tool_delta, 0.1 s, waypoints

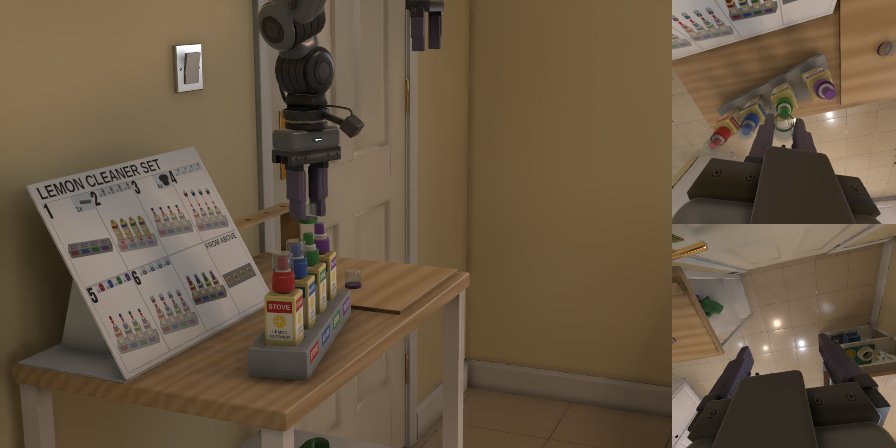R 203 96 2367, 0 100 0, 43 0 90, 94. L -47 304 1531, 0 100 0, 76 0 65, 28. Base. Camera 505, 0 21 98, 100 1 0

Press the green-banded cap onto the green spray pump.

R500500501 L500501532500500499490 B500500500
